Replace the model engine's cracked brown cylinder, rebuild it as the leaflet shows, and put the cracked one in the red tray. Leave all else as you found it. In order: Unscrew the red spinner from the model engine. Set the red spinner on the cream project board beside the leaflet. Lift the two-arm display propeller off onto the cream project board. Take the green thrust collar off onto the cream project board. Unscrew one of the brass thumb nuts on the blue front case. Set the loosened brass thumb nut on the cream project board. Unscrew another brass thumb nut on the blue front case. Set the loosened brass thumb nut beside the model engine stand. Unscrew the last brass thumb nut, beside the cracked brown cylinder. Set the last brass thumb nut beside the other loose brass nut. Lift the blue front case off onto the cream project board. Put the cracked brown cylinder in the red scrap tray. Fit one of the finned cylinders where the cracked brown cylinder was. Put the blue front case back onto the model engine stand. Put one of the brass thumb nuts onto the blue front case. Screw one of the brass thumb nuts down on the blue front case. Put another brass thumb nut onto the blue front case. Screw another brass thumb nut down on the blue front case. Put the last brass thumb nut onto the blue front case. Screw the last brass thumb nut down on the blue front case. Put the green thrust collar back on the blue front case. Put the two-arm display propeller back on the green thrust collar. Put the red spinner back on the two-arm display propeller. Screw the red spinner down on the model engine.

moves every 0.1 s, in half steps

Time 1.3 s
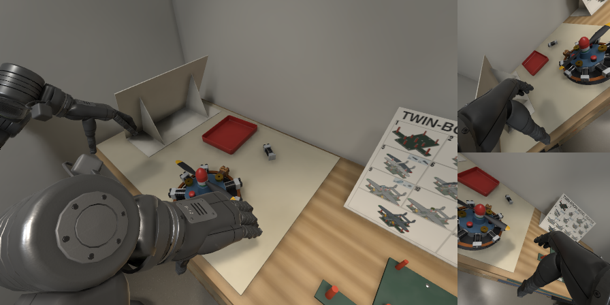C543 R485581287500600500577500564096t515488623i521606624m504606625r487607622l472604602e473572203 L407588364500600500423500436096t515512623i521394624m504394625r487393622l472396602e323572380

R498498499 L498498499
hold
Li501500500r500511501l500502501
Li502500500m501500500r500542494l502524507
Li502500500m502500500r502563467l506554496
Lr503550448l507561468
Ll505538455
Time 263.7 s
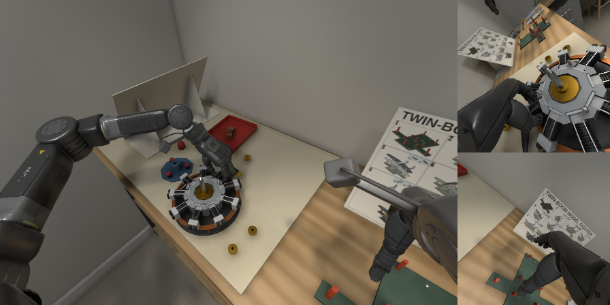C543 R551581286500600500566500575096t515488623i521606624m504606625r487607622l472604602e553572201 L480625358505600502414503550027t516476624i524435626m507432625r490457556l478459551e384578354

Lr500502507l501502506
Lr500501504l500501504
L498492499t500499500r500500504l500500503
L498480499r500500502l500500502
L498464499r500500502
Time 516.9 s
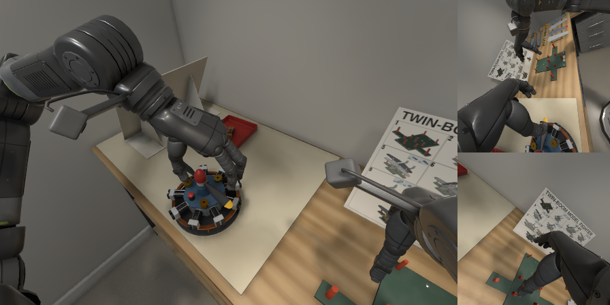C543 R551581285500600500566500575096t515488623i521606624m504606625r487607622l472604602e553572201 L483567308500600500402500518070t515496625i524411626m506411625r490460566l479461560e388539339

hold
hold
hold
hold
hold
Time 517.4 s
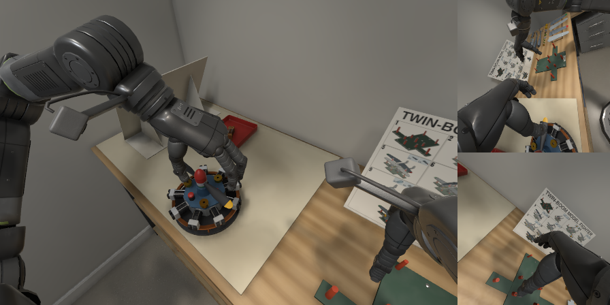C543 R551581285500600500566500575096t515488623i521606624m504606625r487607622l472604602e553572201 L483567307500600500401500517070t515496625i524411626m506411625r490460566l479461560e388538339

L496498499
hold
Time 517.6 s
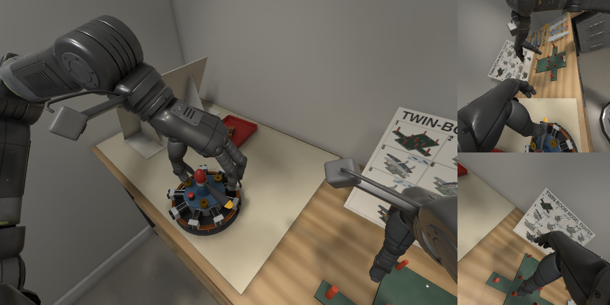C543 R551581285500600500566500575096t515488623i521606624m504606625r487607622l472604602e553572201 L483567307500600500401500517070t515496625i524411626m506411625r490460566l479461560e388538339

hold
hold
hold
hold
hold
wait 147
done
